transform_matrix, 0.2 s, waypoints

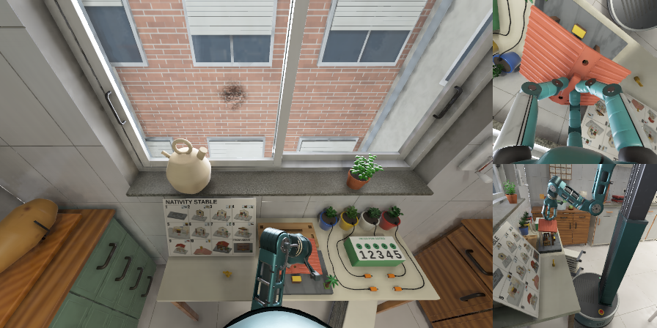R 428 2 234, 25 3 -97, -42 90 -9, 10, tips 0 -20 153, 9 5 148, -8 5 149. Base. Head 25 43. Camera 105 35 949, 66 31 -68, 42 -91 0
matrix: -0.870 -0.424 0.252 0.428 -0.432 0.902 0.026 0.002 -0.238 -0.086 -0.967 0.234; gripper: 0.010; thumb: 0.000 -0.020 0.153; index: 0.009 0.005 0.148; middle: -0.008 0.005 0.149
base: 0.000 0.000 0.000
head: 0.439 0.751

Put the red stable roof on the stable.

matrix: -0.889 -0.428 0.162 0.453 -0.429 0.903 0.031 -0.015 -0.160 -0.042 -0.986 0.221; gripper: 0.000; thumb: 0.000 0.000 0.143; index: 0.008 -0.004 0.146; middle: -0.007 -0.004 0.146
